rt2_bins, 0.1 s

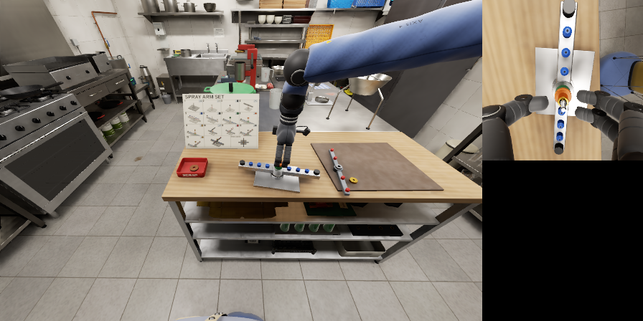R 685 -98 963, 0 0 -100, -100 7 0, 43, tips 0 -34 158, 15 31 160, -15 32 160. Base. Camera 141 5 1410, 75 9 -65, 12 -99 0

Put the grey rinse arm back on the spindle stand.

0 129 126 139 127 128 129 178 128 128 128 128 128 128 128 128 128 128 128 128
